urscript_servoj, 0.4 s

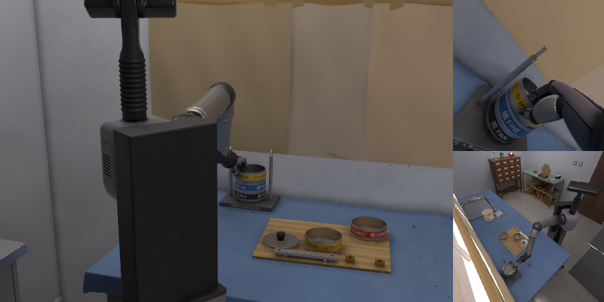R joints 124 54 -14 82 32 38 -30, 430 -629 128, 15 -34 -93, 33 -87 38, 0, tips 13 34 104, 18 47 105, 4 43 104, -11 41 102. Torso joints 804. Base. Camera -1193 630 800, 77 -57 -27, -59 -80 0
servoj([2.1701, 0.9423, -0.2499, 1.4294, 0.5517, 0.6664, -0.5149])
rq_move(255)
set_thumb([0.013, 0.034, 0.104])
set_index([0.018, 0.047, 0.105])
set_middle([0.004, 0.043, 0.104])
set_ring([-0.011, 0.041, 0.102])
set_torso([0.804])
set_base([0.000, 0.000, 0.0000])

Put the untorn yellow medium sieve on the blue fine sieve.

servoj([2.1404, 0.9482, -0.2295, 1.4144, 0.5430, 0.6656, -0.5047])
rq_move(248)
set_thumb([0.013, 0.031, 0.104])
set_index([0.018, 0.049, 0.106])
set_middle([0.004, 0.045, 0.105])
set_ring([-0.011, 0.044, 0.103])
set_base([0.000, 0.000, 0.0005])
